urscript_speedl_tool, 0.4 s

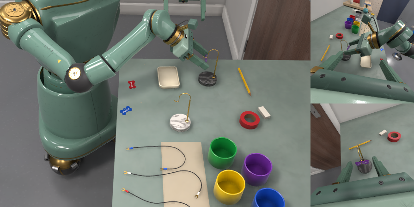R 192 825 981, 78 62 -6, -7 -1 -100, 59. L 126 738 1094, 1 46 -89, -100 0 -1, 110. Camera 919, 3 73 68, 100 -4 0

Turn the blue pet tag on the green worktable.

speedl(in_tool([-0.030, 0.036, -0.086, -0.03, -0.04, 0.07]), a=5) # right
rq_move(118) # right
speedl(in_tool([0.000, 0.000, 0.000, 0.00, 0.00, 0.00]), a=5) # left
rq_move(0) # left
